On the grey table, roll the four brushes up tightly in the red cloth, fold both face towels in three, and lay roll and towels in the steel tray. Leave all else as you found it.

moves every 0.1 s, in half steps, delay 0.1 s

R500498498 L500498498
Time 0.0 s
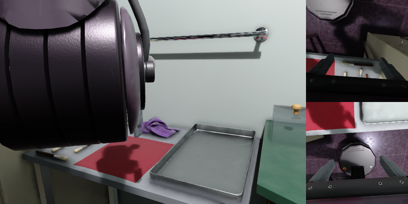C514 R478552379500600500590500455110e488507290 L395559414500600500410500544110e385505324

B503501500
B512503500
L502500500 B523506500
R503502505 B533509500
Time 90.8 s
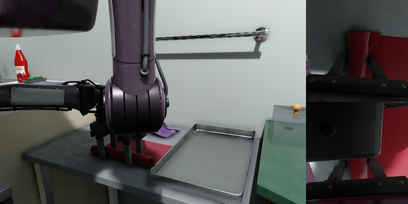C514 R482597428500600500547500588056e493525340 L457597441500600501547500588056e392525380

L500500500500500500497
R500500498500500500497
L500498498500500500497
R500500498500500500497 L500498498
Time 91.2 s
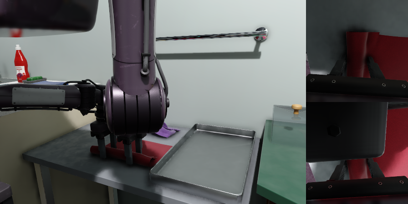C514 R482597428500600500547500588050e493525340 L457597441500600500547500588047e392525380

L500500498500500500497
R500498498500500500497
L500498498500500500497
R500498498500500500497
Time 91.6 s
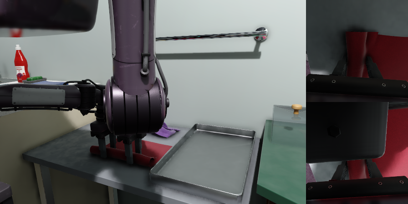C514 R482597428500600500547500588044e493525340 L457597441500600500547500588044e393525380

L500500498500500500497
R500500498500500500497
L500500498500500500497
R500498498500500500497
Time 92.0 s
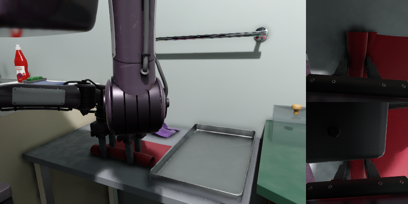C514 R482597428500600500547500588038e493525340 L457597441500600500547500588035e393525380

L500498498500500500497
R500500498500500500497
L500500498500500500497
R500500498500500500497
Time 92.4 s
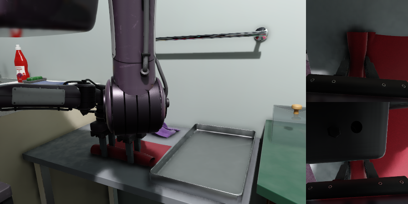C514 R482597428500600500547500588033e493525340 L457597441500600500547500588033e393525380

hold
hold
hold
hold
hold
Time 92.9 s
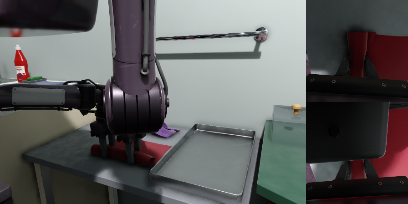C514 R482597428500600500547500588033e493525340 L457597441500600500547500588033e393525380

hold
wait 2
R500500500
Re510500500
Re518500500
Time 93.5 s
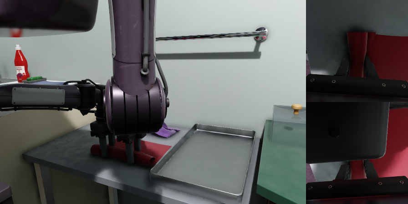C514 R482597428500600500547500588033e493525340 L457597441500600500547500588032e393525380

Re517500502
Re515500505
Re516500509
Re519498512
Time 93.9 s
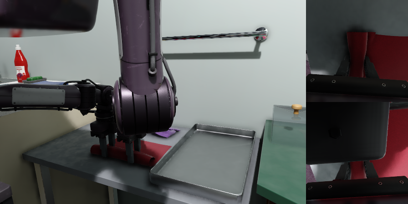C514 R482597428500600500547500588033e497525340 L457597441500600500547500588032e393525380

Re518496517
R500500498e518496519
Re521496522
Re524496525
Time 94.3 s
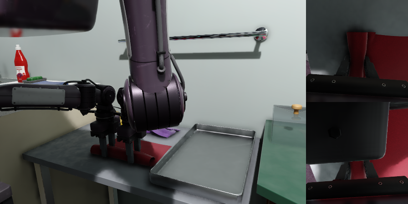C514 R482597428500600500547500588033e501525343 L457597441500600500547500588032e393525380

Re525494529
Re527490531
Re532488534
Re537486537
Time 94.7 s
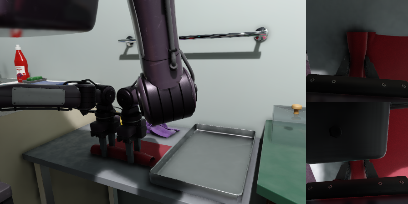C514 R482597428500600500547500588033e507523349 L457597441500600500547500588032e392525380

Re540482541
Re542478542
Re542474542
R500496498498500502500e528478533 L500494498
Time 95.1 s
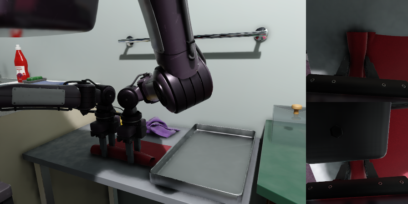C514 R482597428500600500547499588032e515519357 L457597441500600500547500588032e392525380

R499488496497502503500e507490521 L499488496497502503500
R499484494495502503500e497496515 L497484495495502503500
R497482497495500503500e496494517 L497482495495500503497
R497484497491500506497e500488527 L497484495493500504500
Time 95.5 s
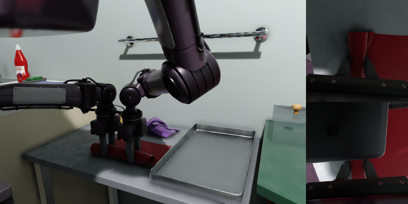C514 R482595427499600498547502588032e519517362 L457595440499600498547502588031e393525380

R497486495487500507500e502482538 L497486495489500506500
R488484501488498509500e521462557 L497488495486500509500
R489486498488498509500e546434578 L497490495483500508500
R502492491483502508500e540432571 L499490494485500507500
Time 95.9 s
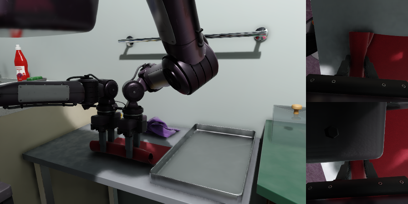C514 R481592426494599491547511588031e520512370 L457592439495599491547510588031e396525382

R510496488483502506497e512458546 L497492495486500509497
R500494492483500508500e493476532 L499494494485500507500
R497496495485500507500e488480529 L499496494487500507500
R500498498493500504500
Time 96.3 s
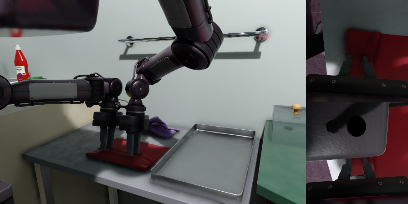C514 R481591425488597478546525585026e525502381 L456591438488597478546525585025e401525385

hold
hold
R500498498502500500540 L500498498502500500540
R502494498507500496540e514494497 L498494500507500496540
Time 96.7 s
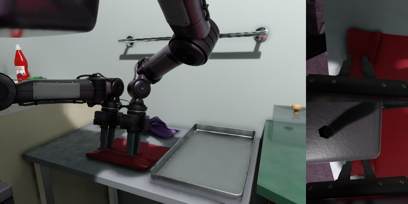C514 R481590425487596475545529584026e524501383 L456590438486596475545528585025e402525386

R502490498513500493540e527490494 L496490501513500493540
R502488498516500490540e533486493 L494490501516500490540
R502488498518500490540e532484495 L494490501516500490540
R502488498517500492540e528480498 L494488501516500490540
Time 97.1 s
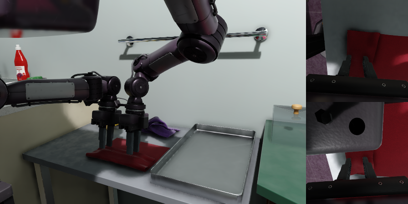C514 R481589425491598483546519586035e529499381 L456589439491598483546519587035e398526383

R503490497517500492540e524480499 L495488503516500490540
R503490497516500490528e521488495 L495490503516500490528
R502490498516500490500 L496492501517500492500
R499492496 L498494500
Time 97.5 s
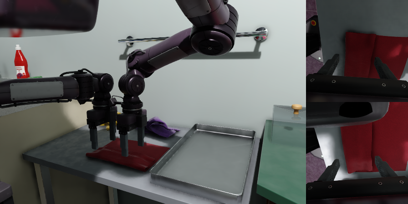C514 R482587425497600494547507588085e535495380 L455587440497600494547507588085e391525379

L498496500503500497500
hold
hold
hold
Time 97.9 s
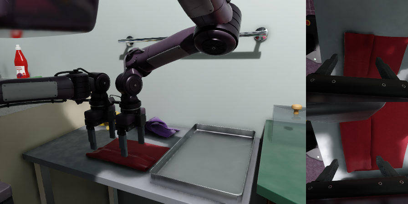C514 R482586425500600500547500588092e536496380 L454586440500600500547500588092e388525378

Re495518485
Re487536470
Re482542465
Re478542466
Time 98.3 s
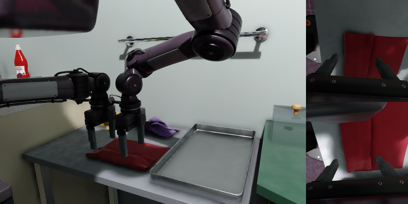C514 R482586425500600500547500588092e535499376 L454586440500600500547500588092e388525378

R500500500502500500500e474540467
Re470538468
Re469534472
Re475526481
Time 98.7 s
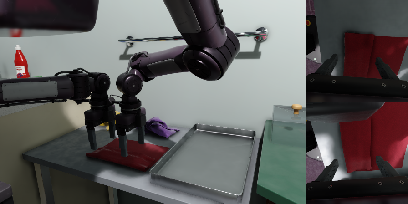C514 R482586425500600500547500588092e529508369 L454586440500600500547500588092e388525378

hold
hold
hold
R500498498509500496500
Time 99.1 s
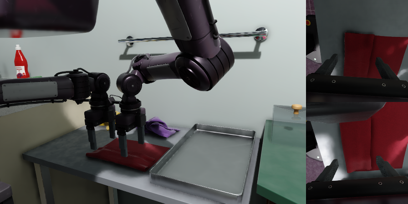C514 R482586425500600500547500588092e526512366 L454586440500600500547500588092e388525378

R500496498516498490500
R500496498520498489500
R500498500520500489500
R500498498
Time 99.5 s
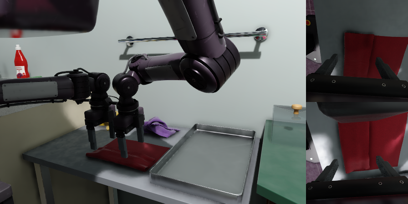C514 R482586425504600508546491588092e529512362 L454586440500600500547500588092e388525378

R500498498504500499500
hold
hold
Re495504495
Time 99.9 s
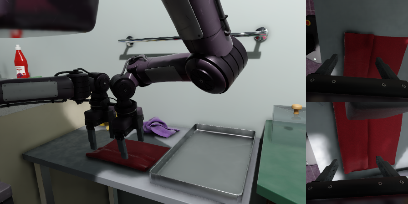C514 R482586425508598515546483587092e531512360 L454586440500600500547500588092e388525378

R498498498e480518476
R498498498e464532457
Re456536448
Re458532450
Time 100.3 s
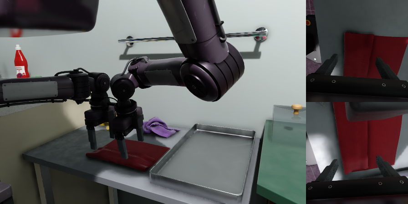C514 R482585425508599515546483587092e526516355 L454586440500600500547500588092e388525378

Re463524453
Re468518456
Re473514461
Re478512464
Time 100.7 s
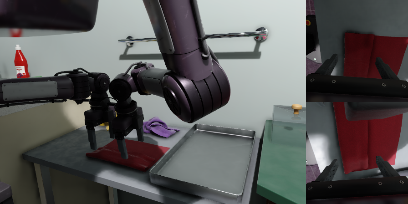C514 R482586425508599515546483587092e517522344 L454586440500600500547500588092e388525378

Re481508467
Re483506471
Re487504476
Re489504480
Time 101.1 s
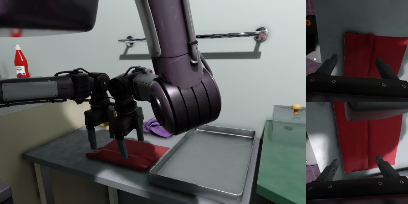C514 R482586425508599515546483587092e512524337 L454586440500600500547500588092e388525378

Re488502482
Re488502484
Re487502488
Re488502490
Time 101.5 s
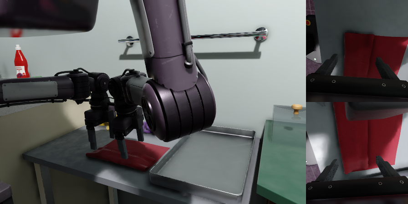C514 R482585425508599515546483587092e509524333 L454586440500600500547500588092e388525378

Re487502495
Re485502497
hold
hold
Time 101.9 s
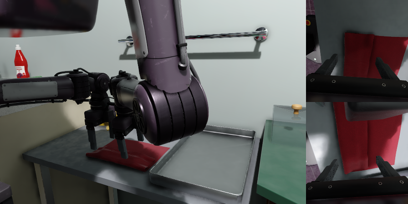C514 R482585425507599515546483587092e506525331 L454586440500600500547500588092e388525378

R502500500
hold
hold
R498504500497500503497 L503506495500500500497
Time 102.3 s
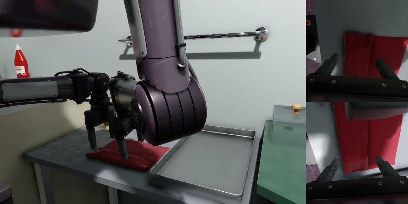C514 R482586425508599515546483587092e506525331 L454586440500600500547500588092e388525378

R494512501489500505497 L507512494500500500497
R494516501487502505500 L509514494
R496514501487500507500 L507514494
R498514498487500507500 L505514495
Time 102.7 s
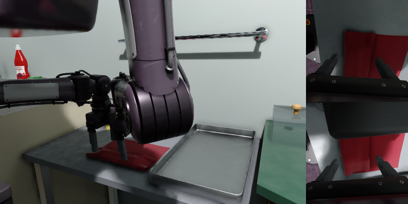C514 R481588425505599510546489588092e501525333 L455588439500600500547500588092e389525378

R496516499487500507500 L503514495
R498516498 L502514498
R500516498 L500514500
R502516498 L500514498
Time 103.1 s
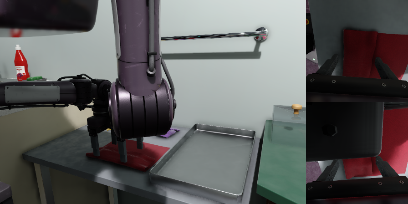C514 R481592426500600500547500588089e495525337 L456592438500600500547500588089e389525378

R500514498 L500516498
R500514498 L500516498
R500514498 L500514500
R500510498 L500510498
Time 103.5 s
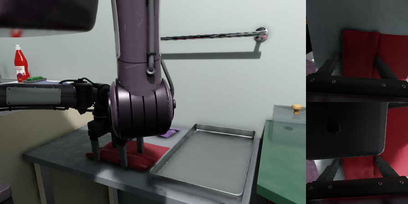C514 R481595425500600500547499588089e495525337 L456595438500600500547500588089e390525378

L500502498
L500498498
hold
R500498498500500500497 L500498498500498502497
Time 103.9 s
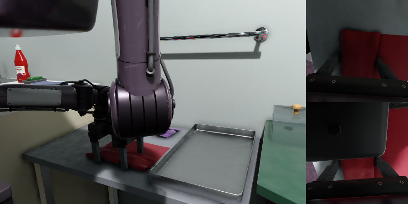C514 R481597425500600501547499588089e495525337 L456597438500600500547500588089e390525378

hold
R500498500498500500500 L500500500
hold
R500500498500500500497
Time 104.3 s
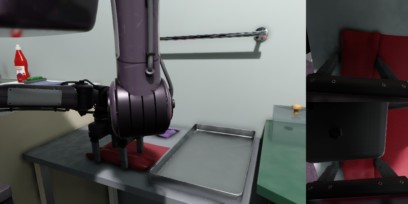C514 R481596425500600500547500588086e495525338 L456597439499600500546500589089e390525379

L500498498500500500497
R500500498500502500497
L500498498500500500497
R500498498500500500497
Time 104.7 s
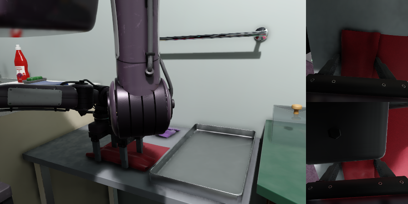C514 R481597425500600500547500588080e495525338 L456597439499600500546500589080e390525379

R500498498 L500498498500500500497
R500498498500500500497
L500500498500500500497
R500498498500500500497
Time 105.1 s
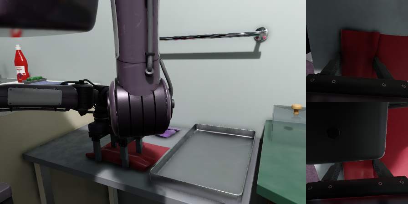C514 R481597425500600499547500588074e495525338 L456597439499600500546501589074e390525379

L500498498502500500497
R500500500502500500497
L500500498500500500497
R500500498500500500497
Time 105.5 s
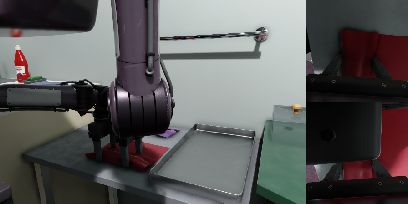C514 R481597426500600500547500588068e495525338 L456597438499600500546500589068e390525379

L500498500500500500497
R500498498500500500497
L500498498500500500497
R500498498500500500497
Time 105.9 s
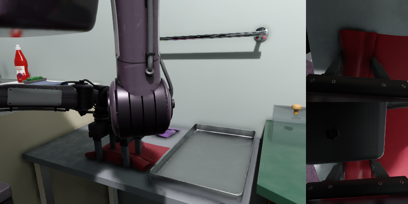C514 R481597426500600500547500588062e495525338 L456597439499600500546500589062e390525379

L500500498500500500497
R500500498500500500497
L500498500500500500497
R500498498500500502497
